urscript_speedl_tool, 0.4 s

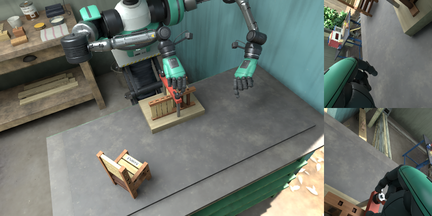R 16 634 688, 1 100 0, 34 -1 -94, 25, tips 15 17 124, 16 71 125, 6 44 74, -10 41 66, -21 39 59. L 302 702 715, 24 93 -29, 77 0 64, 55, tips 15 0 125, 15 -94 126, 6 -44 74, -10 -41 66, -21 -39 59. Base. Camera 843, -7 74 67, 100 9 0

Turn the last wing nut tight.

speedl(in_tool([-0.046, 0.047, -0.017, 0.01, 0.00, -1.64]), a=5) # right
rq_move(221) # right
set_thumb([0.000, 0.025, 0.000]) # right
set_index([0.000, -0.027, 0.000]) # right
set_middle([0.000, 0.000, 0.000]) # right
set_ring([0.000, 0.000, 0.000]) # right
set_little([0.000, 0.000, 0.000]) # right
speedl(in_tool([0.000, 0.000, 0.000, 0.00, 0.00, 0.00]), a=5) # left
rq_move(109) # left
set_thumb([0.000, 0.000, 0.000]) # left
set_index([0.000, 0.000, 0.000]) # left
set_middle([0.000, 0.000, 0.000]) # left
set_ring([0.000, 0.000, 0.000]) # left
set_little([0.000, 0.000, 0.000]) # left
set_base([0.000, 0.000, 0.000])
